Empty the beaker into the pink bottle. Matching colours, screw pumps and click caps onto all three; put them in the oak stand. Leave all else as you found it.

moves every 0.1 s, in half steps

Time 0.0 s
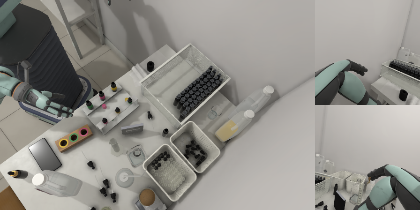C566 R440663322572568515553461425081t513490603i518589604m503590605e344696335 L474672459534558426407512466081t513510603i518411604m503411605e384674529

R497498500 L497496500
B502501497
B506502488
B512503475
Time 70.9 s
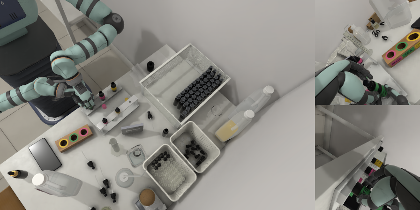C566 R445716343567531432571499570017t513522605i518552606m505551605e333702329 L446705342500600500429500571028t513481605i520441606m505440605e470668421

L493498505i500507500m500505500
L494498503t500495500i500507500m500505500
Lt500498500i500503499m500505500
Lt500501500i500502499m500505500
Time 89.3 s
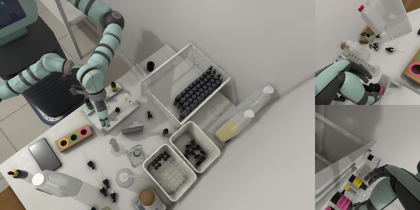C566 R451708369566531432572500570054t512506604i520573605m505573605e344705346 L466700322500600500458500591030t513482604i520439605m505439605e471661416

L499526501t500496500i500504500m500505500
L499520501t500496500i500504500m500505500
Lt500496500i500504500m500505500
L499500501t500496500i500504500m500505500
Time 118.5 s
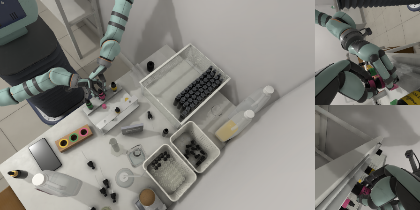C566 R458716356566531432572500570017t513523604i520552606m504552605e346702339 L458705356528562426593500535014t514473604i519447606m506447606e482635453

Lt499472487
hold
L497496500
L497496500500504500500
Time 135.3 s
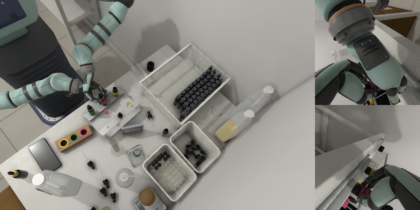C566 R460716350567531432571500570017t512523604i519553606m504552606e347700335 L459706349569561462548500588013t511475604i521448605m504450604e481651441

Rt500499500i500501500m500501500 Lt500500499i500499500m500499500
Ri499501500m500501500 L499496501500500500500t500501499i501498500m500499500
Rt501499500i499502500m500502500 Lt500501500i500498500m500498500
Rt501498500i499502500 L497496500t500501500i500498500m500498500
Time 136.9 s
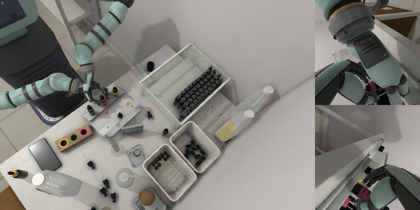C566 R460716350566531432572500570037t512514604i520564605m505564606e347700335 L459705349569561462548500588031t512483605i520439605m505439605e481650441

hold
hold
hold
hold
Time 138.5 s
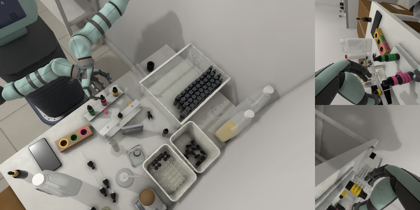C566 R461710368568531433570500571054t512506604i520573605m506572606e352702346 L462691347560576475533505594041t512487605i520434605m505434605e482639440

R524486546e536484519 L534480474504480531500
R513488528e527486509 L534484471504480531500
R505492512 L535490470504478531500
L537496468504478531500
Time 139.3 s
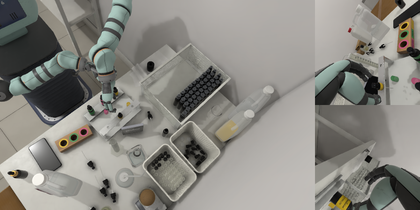C566 R466708375569530434569500572054t512506604i520573605m506572606e358699349 L476690335525597494501505600041t512487605i520434605m505434605e481634431

L528508469504478531500
L525508469504480528500
L517516478502486518500
L507522490500492508500
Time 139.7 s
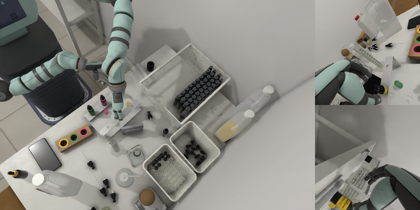C566 R466708375569531434569500572054t512506604i520573605m506572606e358699349 L482694328502600500484500599041t512487605i520434605m505434605e479637424

L500514497499496504500
hold
hold
hold
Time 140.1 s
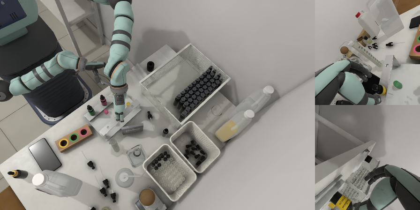C566 R466708375569530434569500572054t512506604i520573605m506572606e358699349 L482696328500600500482500598041t512487605i520434605m505434605e479638424

L497506500t500494500i500505500m500505500
L497516500
L497522500501502499500t500494500
L496526502t500495500i500504500m500504500
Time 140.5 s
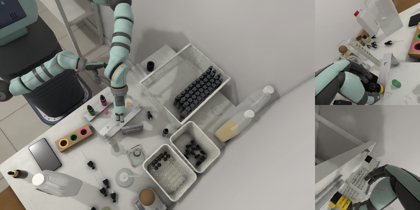C566 R466708375569531434569500572054t512506604i520573605m506572606e358699349 L482700328500600500483500599031t512482605i520439605m505439605e479640423

L496526502t500496500i500504500m500504500
L497520500t500496500m500504500
L497508500t500496500i500504500m500504500
Lt500495500m500504500
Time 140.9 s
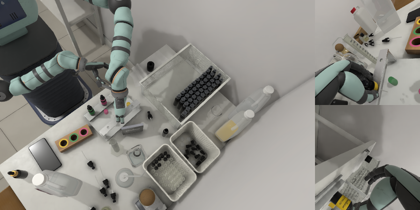C566 R466708375569530434569500572054t512506604i520573605m506572606e358699349 L482705328500600500483500599022t512478605i520443605m505443605e478643422

Li500504500m500504500
Lt500495500i500504500m500504500
Lt500500499i500499500m500505500
Lt500499499i499500500m501500500
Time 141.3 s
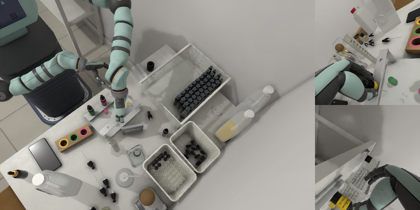C566 R466708375569530434569500572054t512506604i520573605m506572606e358699349 L482705328500600500483500599016t512475605i521446605m505447605e478643422

Lt501494498i499502499m500501499
Lt501490497i499504499m500502498
L496494502t501493499i500503500m500502499
L496480502m500503499
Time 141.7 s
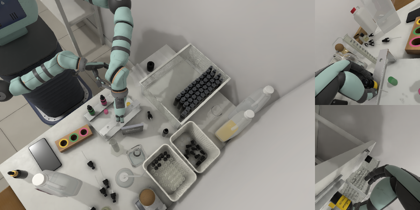C566 R466708375569530434569500572054t512506604i520573605m506572606e358699349 L482704328500600500483500599015t513473604i520445605m505447605e478643423

L497462500t500493499i500504499
L497440500
L497422500m500504499e501456501
L496418502t501492498i499504499
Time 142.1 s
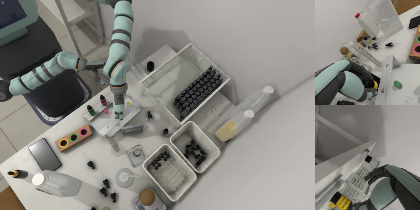C566 R466708375569530434569500572054t512506604i520573605m506572606e358699349 L482693328500600500483500599015t512473605i520446605m505447605e479636424

L495424506500496500500
R499498501 L488450519500484500500
L483474533501470499500
L481488542501464499500
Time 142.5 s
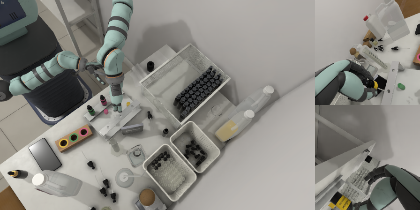C566 R466708375569530434569500572054t512506604i520573605m506572606e358699349 L480682332501600500471500596015t512473605i520446605m506447605e480628428

L481492545500464500500t502491497i499505499
L481494548500464500500t502490497m499505498
L483498552501464501500t501489497
L483500555500464500500i499506498
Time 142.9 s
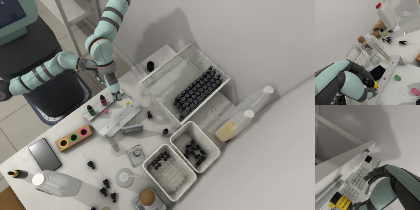C566 R466708375569530434569500572054t512506604i520573605m506572606e358699349 L477681341501600500449500586014t513473604i520445605m505447605e481624434

L484502556500462500500t501490497
L486506560501462501500
L486506560501464501500
L488506552500470500500
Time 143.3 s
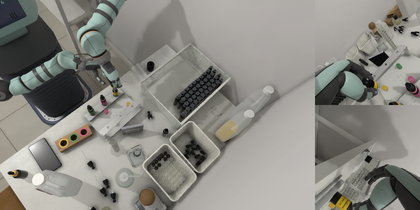C566 R466708375569530434569500572054t512506604i520573605m506572606e358699349 L474683355501600500425500566014t513473604i520446605m505447605e481622440

L491506537501478499500
L494502522503488500500
hold
hold
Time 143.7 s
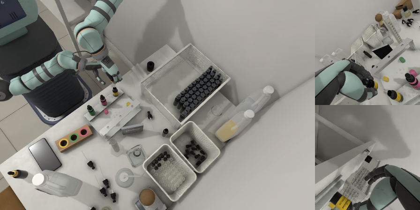C566 R466708375569530434569500572054t512506604i520573605m506572606e358699349 L474684361501600500419501558014t513473604i520446605m505448605e481621442

hold
R502502491t500506500i500495500m500495500 L494506500
R506508481e510488477 L493514502
R513512471i500495500m500495500e515480465 L496526502e502510491
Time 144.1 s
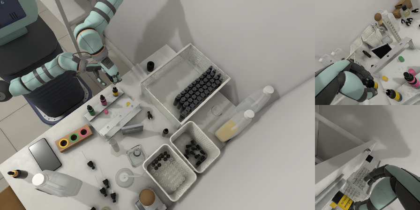C566 R467710373569530434569500572047t512510604i520569605m505569606e359698347 L473686361501600501419500558014t513473604i520446605m505448605e481622441

R518516462t500504500i500495500m500495500e514480470 L497534500
R518516459t500504500i500495500m500494500e509484478 L497538500
R516518461t500504500i500495500m500494500 L496538502
R514514470t500504500i500495500m500494500 L496534502
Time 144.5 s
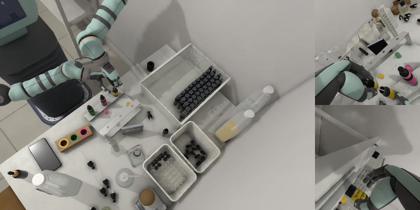C566 R471714364569530434569500572036t513515604i520564605m505562606e361694342 L473695361501600501419500558014t513473604i520446605m505448605e482626440

R509508478t500504500i500495500m500494500 L499528501
R504502487t500504500i500495500m500494500 L499516501
Rt500504500i500495500m500494500
Rt500504500i500495500m500494500
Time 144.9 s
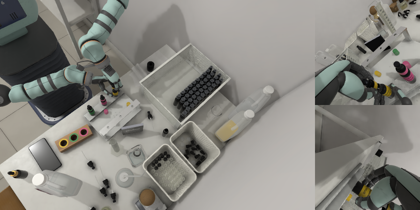C566 R473716361569531434569500572025t513519604i520558605m505555606e361694341 L473699361501600501419500558014t513473604i520446605m505448605e482629439

Rt500504500i500495500m500494500
R499498501t500502500i500495500m500498499
Rt500499500i500494500
R499496501t500503500i500499500m500497499
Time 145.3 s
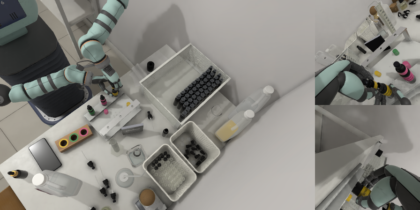C566 R473716361569530434569500572021t512519605i520553606m506553606e362694341 L473699361501600501419500558014t513473604i520446605m505448605e482629439

R499496501t501508499i499497499m500495499
Rt501513497i499496498m500493498
Rt501514497i499494498m499492497
hold
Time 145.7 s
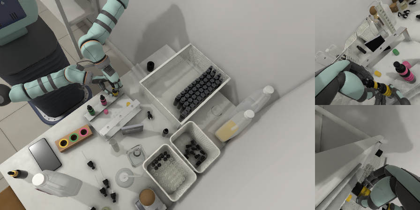C566 R473716361569530434569500572018t512521605i520552605m506551606e362694341 L473699361501600501419500558014t513473604i520446605m505448605e482629439

hold
L497500494501500499500
L495504490504500498500t500490497
L495506493
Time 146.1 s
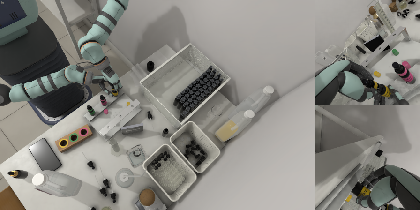C566 R473716362569530434569500572018t512521605i520552605m505551606e362694341 L473700360501600502419500558014t513473604i520446605m505448605e482629437

L499506499
L499504501
L497504503
L497504500
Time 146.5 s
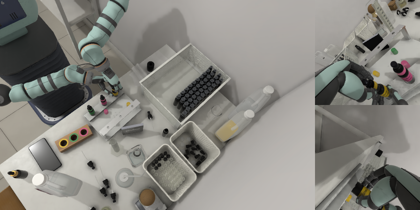C566 R473716362569530434569500572018t512521605i520552605m505551606e362694341 L473702360501600503419499558014t512473604i520446605m505447605e482630437

L497502500
L497502500
L497502500
L497500500
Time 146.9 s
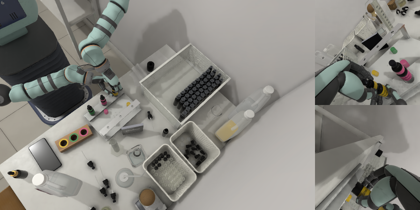C566 R473716361569530434569500572018t512521605i520552605m505551606e362694341 L473703360501600503419500558014t512473604i520446605m505447605e482631436

hold
hold
L497500500t502488496i499507498m500506497
L497502500
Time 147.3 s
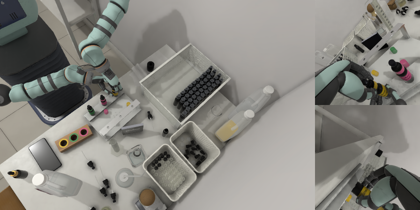C566 R473716361569530434569500572018t512521605i520552605m505551606e362694341 L473703360501600503419500558014t512473604i520446605m505447605e482632436

hold
L499500501
hold
L497498500501506499500m500505498
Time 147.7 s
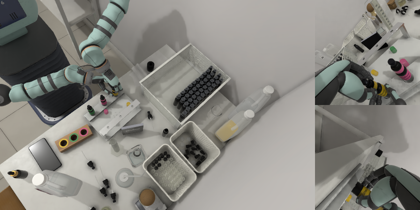C566 R473716362569530434569500572018t512521605i520552605m505551606e362694341 L473704360501600503419500558013t512473604i520446605m505448604e482632436

L497498500501542501500
L497498500503580503500
L497498503501598501500e501482555
L497500503502602504500
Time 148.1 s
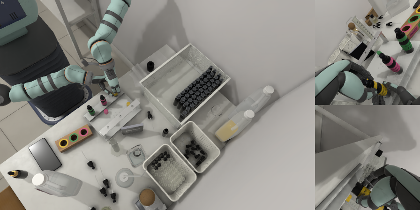C566 R473716362569530434569500572018t513521605i520552605m505551606e362694341 L473704360502600504456497590014t513473604i520446605m505448604e482630445

L497498500502594504500
L499498499500582503500
L501498499500578503500e501514496
L501498499500584503500
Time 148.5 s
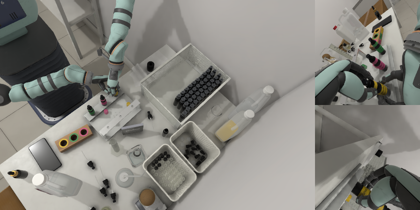C566 R473716362569530434569500572018t513521605i520552605m505551606e362693342 L473704360502600504512496599014t513473604i520446605m505448604e482627447

L497498500502592504500
L494498500502598504500
L493496499502600504500
L494496500502602504500
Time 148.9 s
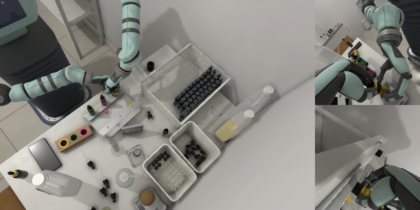C566 R473716362569530434569500572018t512521605i520552605m505551606e362693341 L473704360502600503579496561014t513473604i520446605m505448604e482638439

L494496500502604504500
L496496499503602503500
L497496500503592500500
L497496500501556499500
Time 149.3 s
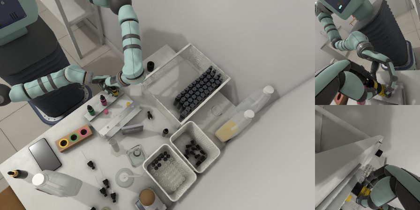C566 R473716361568530434569500572018t512521605i520552605m505551606e362694342 L473704360501600502600499491014t513473604i520446605m505448604e478643422

L496496502501520499500
Lt500488497i499508498
hold
hold
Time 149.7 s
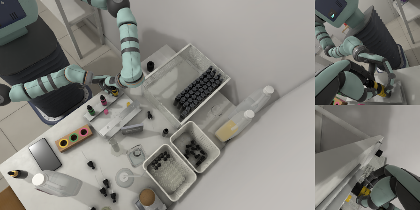C566 R473716362569530434569500572018t512521605i520552605m505551606e362693342 L473704360502600502598499483014t512473605i520446605m505448604e477643420

Lt500488496i499507498m500504499
Lt500494498i500503499m500502499
Lt501500500i500499500m500500499
Lt501501500m500499500
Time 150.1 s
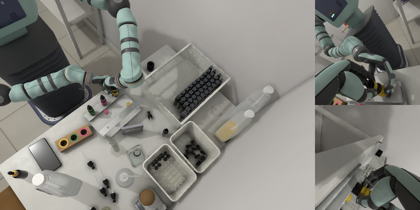C566 R473716361569530434569500572018t512521605i520552605m505551606e362693342 L473704360502600503598499483015t512474605i520446605m505447605e477643420

Lt500502500i500498500m500498500
Lt500502500i500498500m500498500
Lt500503500i500497500m500497500
Lt500506500i500495500m500494500
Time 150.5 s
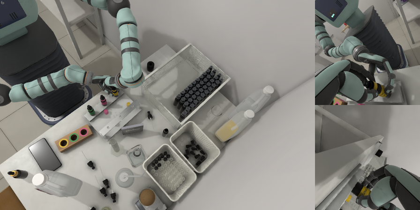C566 R473716361569530434569500572018t512521605i520552605m505551606e362693342 L473704360502600503598499483020t512477605i520443605m505445604e477643420

Li500497500
hold
Lm500499501
Lt501500500
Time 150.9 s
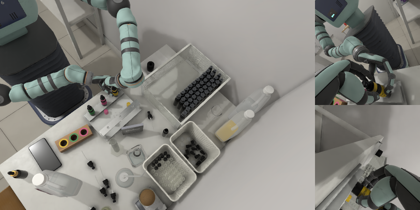C566 R473716361569530434569500572018t512521605i520552605m505551606e362693341 L473704360502600503598499483029t512482605i520440605m505440605e477643420

hold
L499498501500472500500
L499498501500432497500
L497496503498406496500
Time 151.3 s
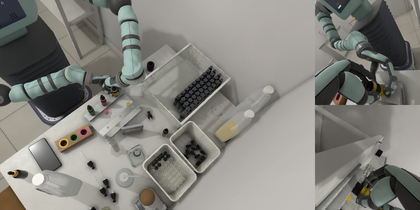C566 R473716361569531434569500572018t512521605i520552605m505551606e362693342 L473705360502600504600498507029t513482605i520440605m505440606e479643426

L499494501497398497500
L497496500497396497500
L497496500497398497500
L497496500496400496500e504460552
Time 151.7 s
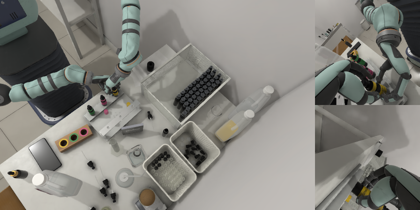C566 R473716362569530434569500572018t512521605i520552605m505551606e362693341 L473704360502600504567495574029t513481605i520440605m505440606e482639443

L497496500496404496500
L497496500497408497500
L496496502496412499500
L494496500497414497500e500514506
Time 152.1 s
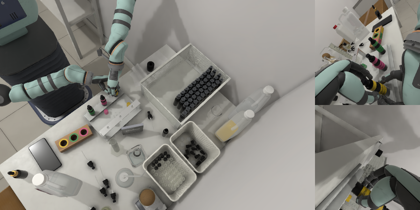C566 R473716361569530434569500572018t512521605i520552605m505551606e362694341 L473705360502600504503496600029t513481605i520440605m505440606e482630449

L497496500497408497500
L500494497496400496500
L500496497497396494500
L500496497497404494500
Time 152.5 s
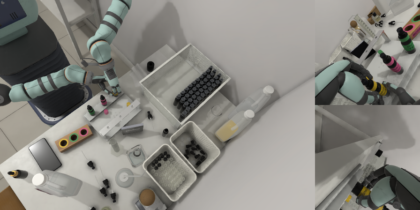C566 R473716362569530434569500572018t512521605i520552605m505551606e362694341 L473705360501600503436498577029t513481605i520440605m505440606e482636444

L497494497498440496500
hold
hold
hold
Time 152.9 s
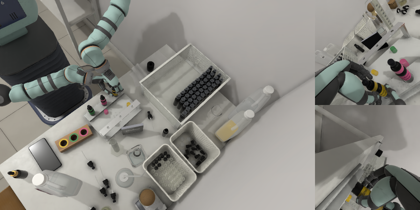C566 R473716361569531434569500572018t512521605i520552605m505551606e362694341 L473704360502600503418500557029t513481605i520440605m505440606e482638438

L499498501499500501500t500496500i500503500m500503500
L499500501494500503500t500494500i500505500m500506500
Li500505500
Lt500495500i500505500m500506500
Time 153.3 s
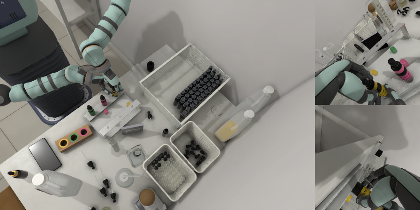C566 R473716361569530434569500572018t512521605i520552605m505551606e362694341 L473705360500600500418500557020t513477605i520444605m505445606e482638439

Lt500495500i500505500m500506500
Lt500500499i500505500m500506500
Lt500495498i500502499m500502498
L499498499500506500500t501489496i499503498m500503497
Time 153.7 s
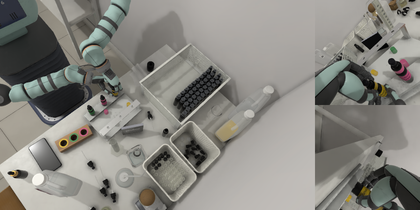C566 R473716362569530434569500572018t512521605i520552605m505551606e362694341 L473705360500600500418500557016t513477605i520448606m505449606e482638439

L499498499500542500500t501483495i499504498m500504497
L497496500500582500500t501485496m500505498
L497496503501600501500t501487496i499506498e500476551
L497496503501602501500t500489497i499507498
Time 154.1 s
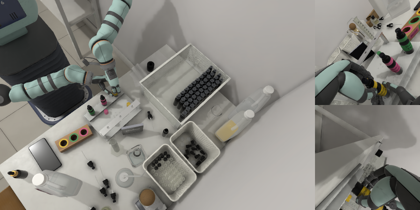C566 R473716362569530434569500572018t513520605i520552605m505551606e362693341 L473705360500600502456499590014t513473604i520446605m505448605e482636448

L499496499499592501500m500506498
L499496499499584501500
L501496499500582500500e501510493
L500496497499588499500
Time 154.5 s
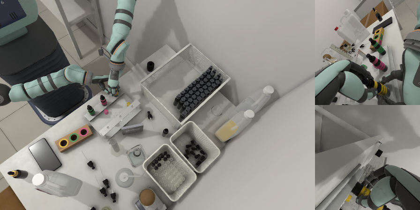C566 R473716362569530434569500572018t513521605i520552605m505551606e362693342 L473705360500600502513498599014t514474604i520446605m505448605e482633449

L497496500499598501500
L494494500499602501500
L494494500499602501500
L494496500500602500500
